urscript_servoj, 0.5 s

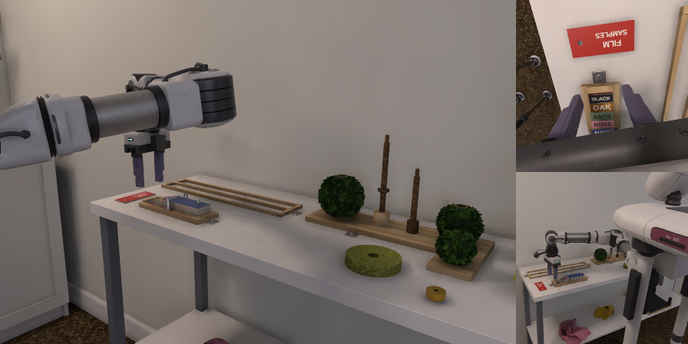R joints 23 97 -89 96 -83 91 -24, 718 224 842, -1 -1 -100, 99 12 -1, 56. Torso joints 538. Base. Camera 46 -623 1105, 78 59 -23, 61 -80 0
servoj([0.4066, 1.6864, -1.5554, 1.6815, -1.4445, 1.5821, -0.4165])
rq_move(125)
set_torso([0.538])
set_base([0.000, 0.000, 0.0000])

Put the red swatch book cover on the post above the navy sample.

servoj([0.2782, 1.6610, -1.5398, 1.5804, -1.4726, 1.6101, -1.4559])
rq_move(124)
